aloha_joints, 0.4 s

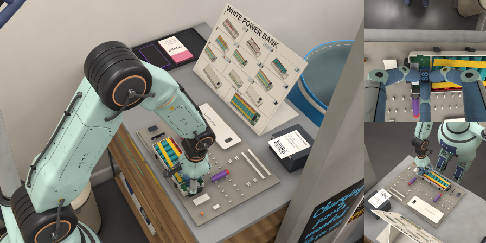R joints -4 23 122 8 28 -66, 387 47 32, -1 8 -100, 46 89 6, 16, tips 0 -18 132, 14 8 133, -12 7 131. Torso joints 275. Base. Camera 40 -531 1062, 32 59 -74, 88 -48 0
[-0.069, 0.399, 2.129, 0.145, 0.484, -1.153, 0.11, 0.000, -0.018, 0.132, 0.014, 0.008, 0.133, -0.012, 0.007, 0.131, 0.275, 0.000, 0.000, 0.000]

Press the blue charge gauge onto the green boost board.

[-0.068, 0.399, 2.129, 0.145, 0.483, -1.153, 0.15, 0.000, -0.021, 0.132, 0.017, 0.010, 0.133, -0.015, 0.009, 0.131, 0.275, 0.000, 0.000, 0.000]
